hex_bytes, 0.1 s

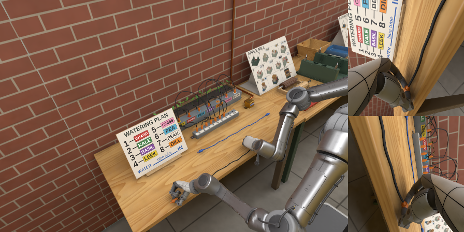R 357 996 949, 46 74 50, -70 -4 71, 1, tips 17 37 122, 20 62 123, 7 47 72, -11 45 64. L -119 996 625, -58 74 -35, 56 4 -83, 1, tips 18 -38 122, 19 -63 123, 7 -47 71, -11 -45 63. Base. Camera 1003, -7 60 80, 99 12 0

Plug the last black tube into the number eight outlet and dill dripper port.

7F38067E8800800800FFF8008008008008008008008007F48008008007F97FE7EF800800800FFF8008008008008008008007F97E8800800800800800800
